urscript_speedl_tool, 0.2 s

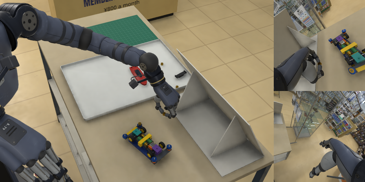R -190 542 341, 0 100 0, 90 0 -43, 96, tips 15 -12 123, 21 106 124, 4 106 125, -13 107 122, -28 104 102. L 109 940 828, 0 100 0, -73 0 68, 2, tips 18 -34 106, 18 -58 108, 6 -44 67, -10 -42 60, -21 -40 54. Base. Camera 1010, 0 70 71, 100 0 0

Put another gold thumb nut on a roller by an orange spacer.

speedl(in_tool([0.000, 0.000, 0.000, 0.00, 0.00, 0.00]), a=5) # right
rq_move(0) # right
set_thumb([0.000, 0.000, 0.000]) # right
set_index([0.000, 0.000, 0.000]) # right
set_middle([0.000, 0.000, 0.000]) # right
set_ring([0.000, 0.000, 0.000]) # right
set_little([0.000, 0.000, 0.000]) # right
speedl(in_tool([0.153, -0.174, 0.006, -0.01, 0.01, 0.11]), a=5) # left
rq_move(255) # left
set_thumb([0.000, 0.000, 0.000]) # left
set_index([0.000, 0.000, 0.000]) # left
set_middle([0.000, 0.000, 0.000]) # left
set_ring([0.000, 0.000, 0.000]) # left
set_little([0.000, 0.000, 0.000]) # left
set_base([0.000, 0.000, 0.00])
